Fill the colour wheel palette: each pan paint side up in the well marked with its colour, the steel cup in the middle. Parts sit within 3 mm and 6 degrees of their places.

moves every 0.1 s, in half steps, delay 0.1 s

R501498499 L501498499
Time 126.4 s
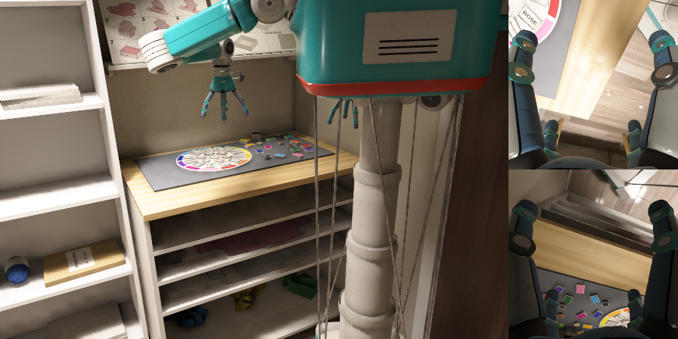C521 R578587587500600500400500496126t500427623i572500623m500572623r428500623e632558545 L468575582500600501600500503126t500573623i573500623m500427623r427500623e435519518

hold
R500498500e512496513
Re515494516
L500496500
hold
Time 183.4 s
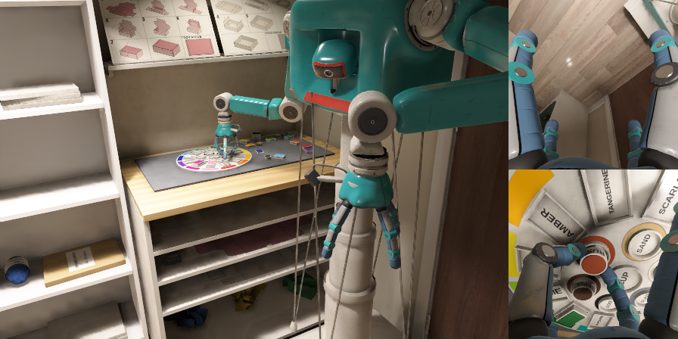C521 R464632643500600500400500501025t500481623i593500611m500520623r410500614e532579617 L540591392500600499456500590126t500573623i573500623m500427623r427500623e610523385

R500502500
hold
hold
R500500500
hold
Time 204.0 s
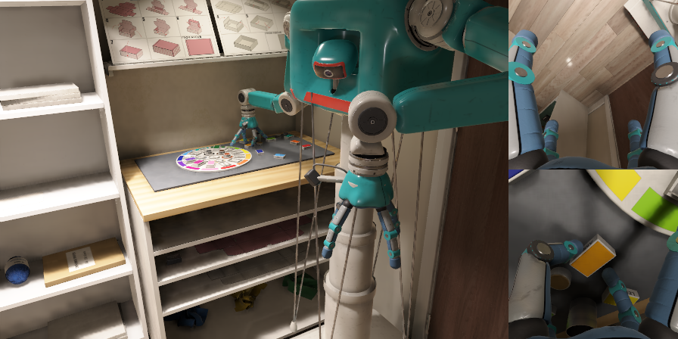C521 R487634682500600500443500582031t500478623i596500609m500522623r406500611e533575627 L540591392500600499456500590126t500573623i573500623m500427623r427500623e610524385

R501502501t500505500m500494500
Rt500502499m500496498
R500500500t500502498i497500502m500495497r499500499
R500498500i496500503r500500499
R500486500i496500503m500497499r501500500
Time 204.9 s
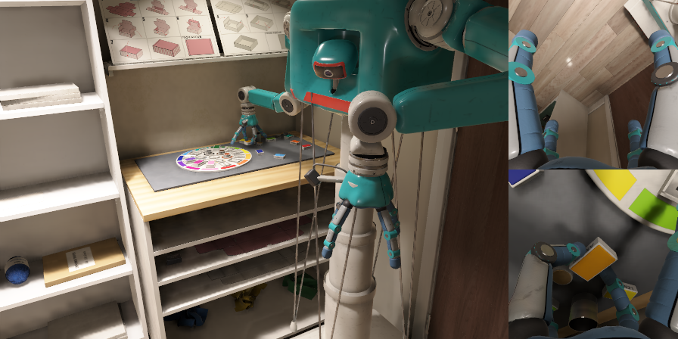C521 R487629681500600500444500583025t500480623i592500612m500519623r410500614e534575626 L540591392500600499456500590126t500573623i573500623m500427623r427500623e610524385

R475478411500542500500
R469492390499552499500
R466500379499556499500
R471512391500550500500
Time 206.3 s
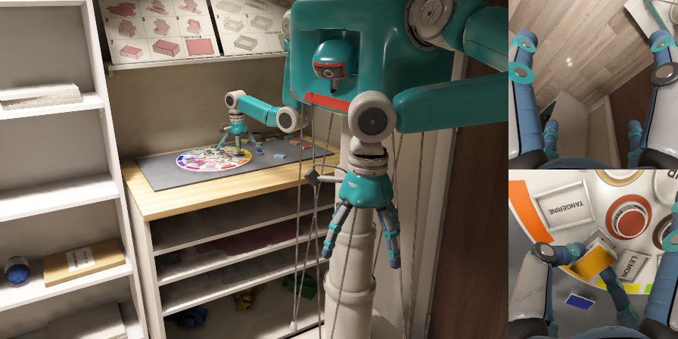C521 R476629643500600500501500600025t500480623i590500614m500519623r411500614e529585594 L540591392500600499456500590126t500573623i573500623m500427623r427500623e610524385

hold
hold
hold
R497502500500502500500
R496506499
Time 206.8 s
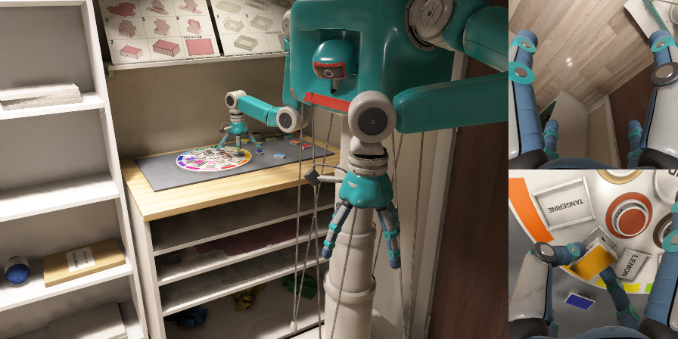C521 R476629643500600500501500600025t500480623i590500614m500519623r411500614e529585594 L540591392500600499456500590126t500573623i573500623m500427623r427500623e610524385

R499508499
R501510499
R503508500
R501506501
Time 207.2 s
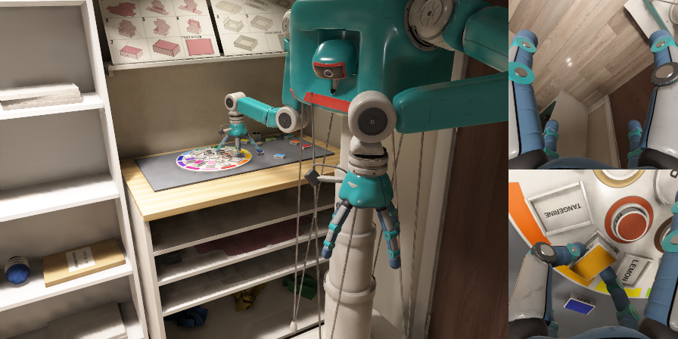C521 R476631643500600500502500600025t500480623i590500614m500519623r411500614e529585594 L540591392500600499456500590126t500573623i573500623m500427623r427500623e610524385

hold
hold
Rt500502500m500497499r497500498
R500498500t500501500m500499500r499500499
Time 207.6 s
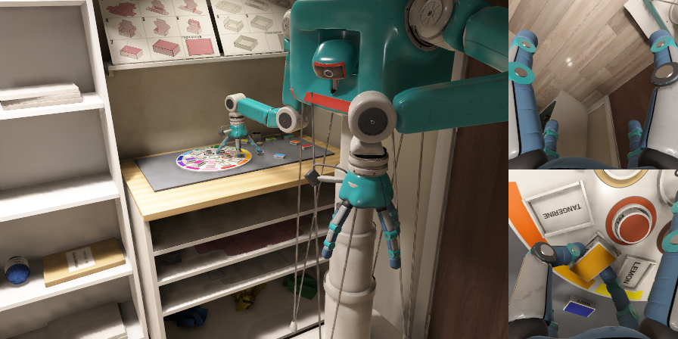C521 R476632643500600500502500600025t500480623i590500614m500519623r411500614e529585594 L540591392500600499456500590126t500573623i573500623m500427623r427500623e610524385

R500496500t500499500m500501500r499500500
R501494501t500498500m500502500
R506484502t500496500m500503500
R514472505500498500500t500495500m500505500r501500501
R536464513500492500500t500494500i503500498m500508500r497500497
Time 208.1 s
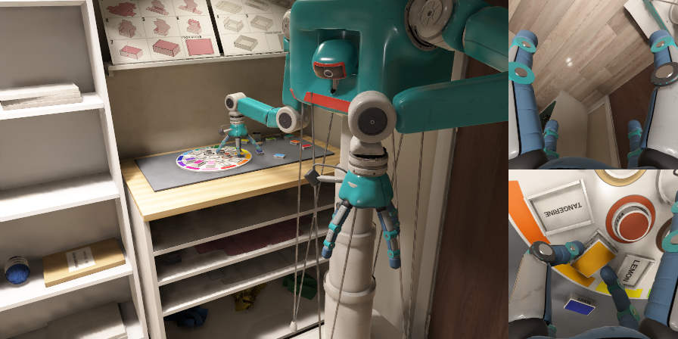C521 R476631643500600500502500600029t500478623i590500614m500521623r411500614e529585594 L540591392500600499456500590126t500573623i573500623m500427623r427500623e610524385

R562462523500486500500i504500496r495500496
R591474533500482500500i504500496m500504500
R613490541500478500500i503500498r497500497e580494512
R623496545499474501500i502500498r497500497
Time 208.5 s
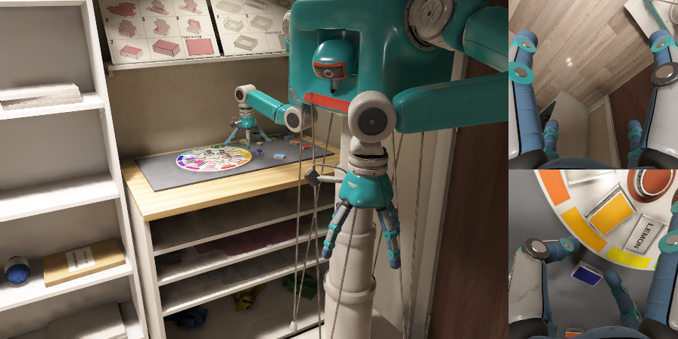C521 R489624648500600501493499600042t500472623i592500612m500528623r408500612e539585597 L540591392500600499456500590126t500573623i573500623m500427623r427500623e610524385

R626496548500474500500i503500497r497500497
R629498547500474500500r494500495
R627500546500474500500i502500498
R626502545500474500500r497500497
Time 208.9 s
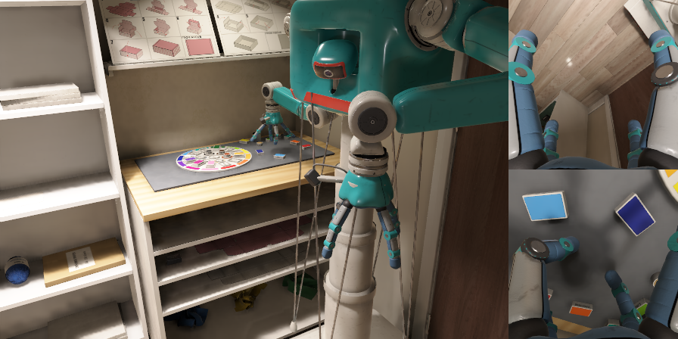C521 R517624658499600500473500596043t500472623i595500610m500528624r407500612e559581600 L540591392500600499456500590126t500573623i573500623m500427623r427500623e610524385

R622504544500476500500r499500499
R606518538499480499500r499500499
R583530530500482497500r497500497
R552528520501488499500
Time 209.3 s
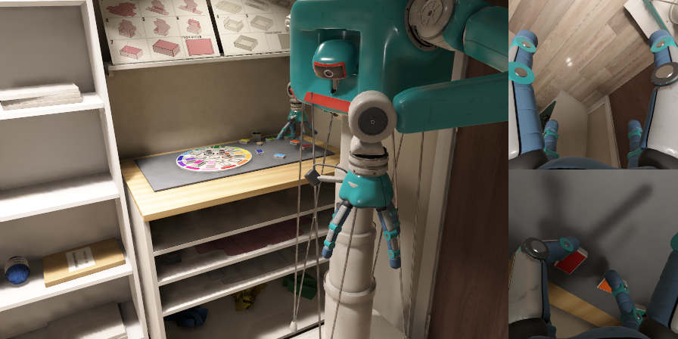C521 R542626667500600500457500590043t500472623i596500608m500528624r406500610e575573602 L540591392499600499456500590126t500573623i573500623m500427623r427500623e610524385

R526520510e501498499
R510510504
R500502500500500500500
hold
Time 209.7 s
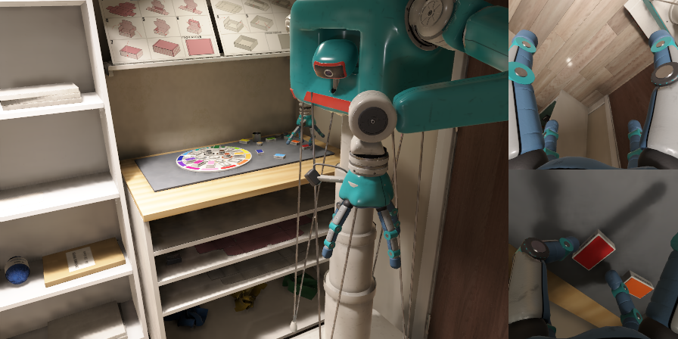C521 R550631670500600500452500588043t500472623i596500608m500528624r405500610e577572603 L540591392499600499456500590126t500573623i573500623m500427623r427500623e610523385

R500498500
Rt500504500m500495500r498500498
R500504500t500505500m500494500
R500510500500498500500t500505500m500494500
R500516500t500505500m500494500r498500498
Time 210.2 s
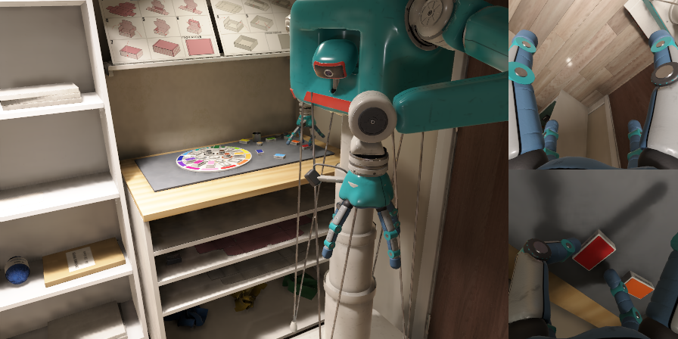C521 R550632670500600500452500588036t500475623i596500608m500525624r406500610e577572603 L540591392499600499456500590126t500573623i573500623m500427623r427500623e610523385

R500516500t500505500m500494500
R500512500t500505500m500494500
R500506500t500505500m500494500
R500502500t500502499i499500501m500495498r498500499
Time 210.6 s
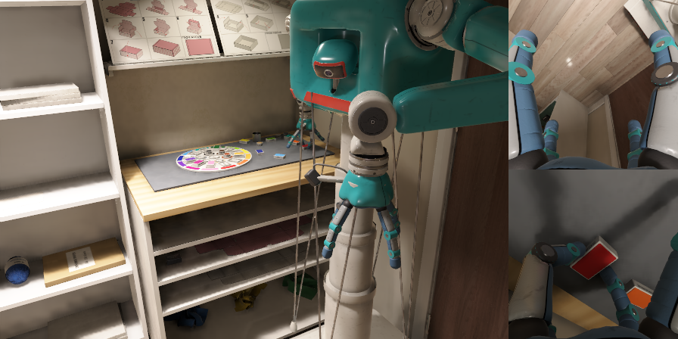C521 R550635670500600500451500587025t500480624i596500608m500519624r406500611e576573603 L540591392499600499456500590126t500573623i573500623m500427623r427500623e610523385

Rt500502498i498500502r500500499
Ri497500503r501500500
R500498500i496500503r503500502
R499486499i496500503m500497498r502500502
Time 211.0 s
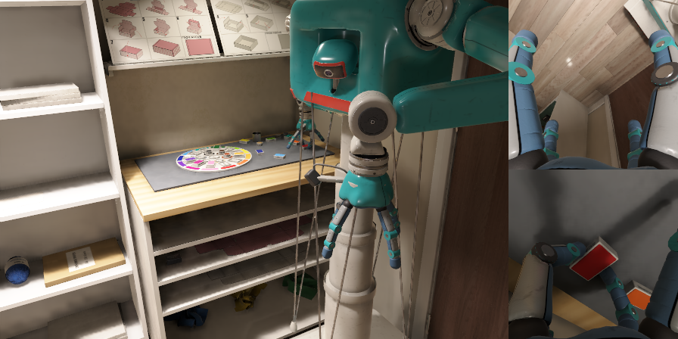C521 R550636670500600500451500587025t500480623i595500610m500518624r407500611e576573603 L540591392499600499456500590126t500573623i573500623m500427623r427500623e610523385

R496470496500498500500
R481452488500490500500i498500501r502500502
R459444477500478500500
R430458462500464500500
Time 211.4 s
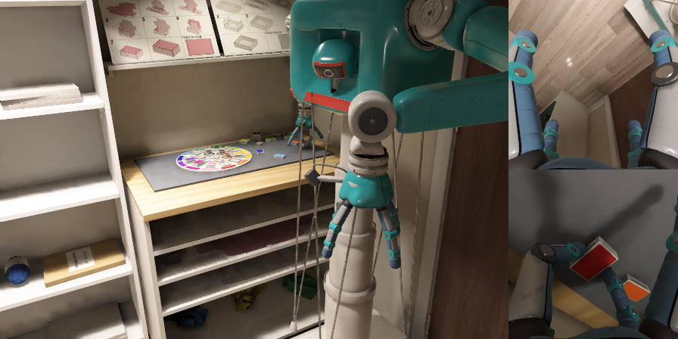C521 R548630669500600500448500586025t500480623i591500613m500519623r409500612e577572602 L540591392499600499456500590126t500573623i573500623m500427623r427500623e610523385

R408478448500452500500
R393490440500446500500e473518495
R387496437500442500500e465520501
R386498436499440499500e459518510
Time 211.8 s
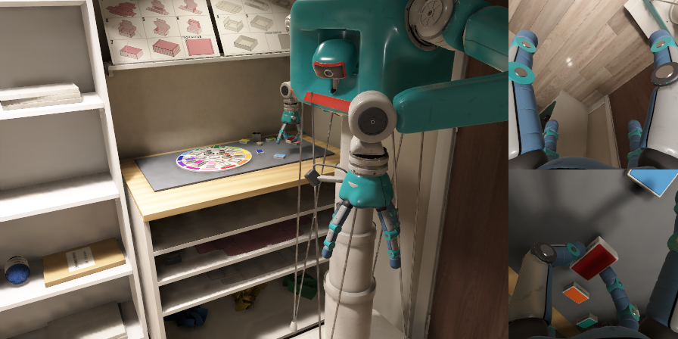C521 R530624658500600501423500564025t500480623i590500613m500519623r410500614e574574601 L540591392499600499456500590126t500573623i573500623m500427623r427500623e610524385

R386498436497442500500
R384500435499442501500
R386500436500440500500
R386498436500440500500
